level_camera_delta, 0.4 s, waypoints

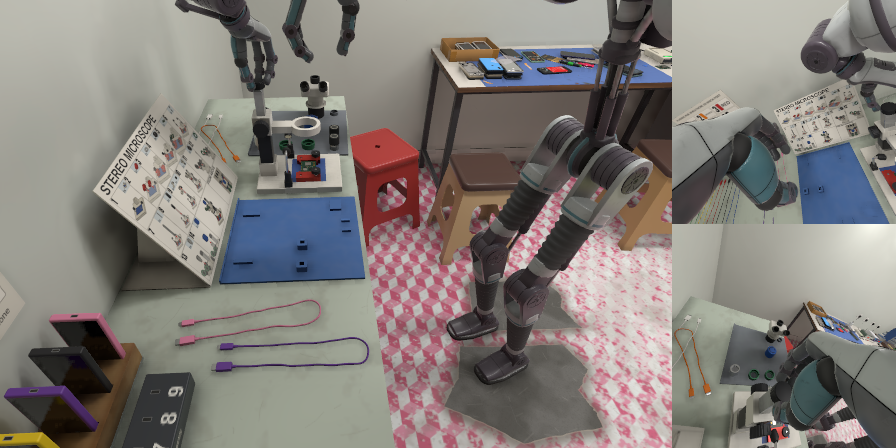R -200 385 1005, 0 100 0, 44 0 90, 30, tips 21 31 153, 34 82 155, 8 81 155. L -23 231 755, 0 100 0, 94 0 33, 47, tips 21 -24 153, 34 -92 155, 9 -92 154. Base. Camera 1478, 0 65 76, 100 1 0

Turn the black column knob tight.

R501499500500421501508t500497499i500504500m500505499 L500501500t501499500i500499500 B500500500
